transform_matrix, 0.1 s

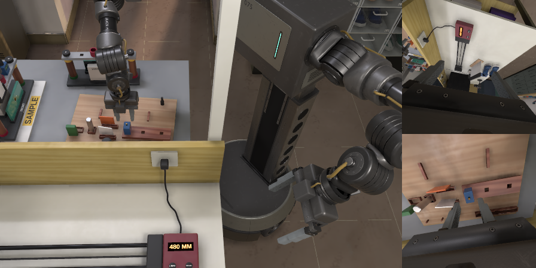R 515 -229 109, 0 0 -100, -80 60 0, 41. L 499 454 468, 47 -33 -82, 57 82 0, 110. Base. Camera 867 605 1226, -38 -44 -81, -79 61 4
right matrix: -0.603 -0.798 -0.005 0.515 -0.798 0.603 -0.003 -0.229 0.005 0.002 -1.000 0.109; gripper: 0.041
left matrix: -0.671 0.575 0.468 0.499 0.470 0.818 -0.331 0.454 -0.573 -0.003 -0.819 0.468; gripper: 0.110
base: 0.000 0.000 0.000

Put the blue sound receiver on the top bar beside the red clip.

right matrix: -0.606 -0.796 -0.001 0.514 -0.796 0.606 -0.001 -0.228 0.001 0.000 -1.000 0.108
